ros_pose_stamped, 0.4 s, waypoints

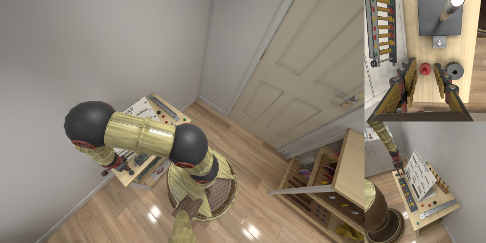R 426 257 823, 7 -1 -100, -100 -1 -7, 33. Base. Camera 21 145 1753, 33 -38 -86, -75 -67 0
pose: {position: {x: 0.4259, y: 0.2565, z: 0.8227}, orientation: {x: -0.711, y: 0.702, z: -0.030, w: 0.023}}
gripper: {position: 0.0327}
base: {forward: 0.0000, left: 0.0000, turn_left: 0.000}

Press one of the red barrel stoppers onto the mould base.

pose: {position: {x: 0.4258, y: 0.2563, z: 0.8225}, orientation: {x: -0.711, y: 0.702, z: -0.026, w: 0.022}}
gripper: {position: 0.0000}
base: {forward: 0.0000, left: -0.0003, turn_left: 0.000}
